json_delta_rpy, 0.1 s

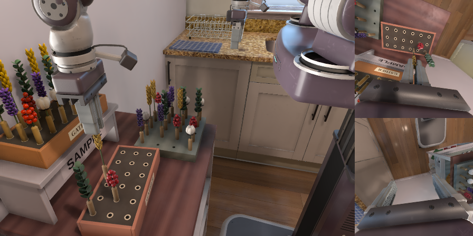R 285 -299 248, 0 0 -100, 0 100 0, 94. L 482 371 242, -1 -2 -100, -19 98 -1, 10. Base. Camera 196 694 511, 27 -80 -54, -95 -32 -1

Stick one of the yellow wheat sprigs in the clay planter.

{"left": {"position": {"x": 2.0, "y": 6.4, "z": -2.1}, "grip": 0.09}}
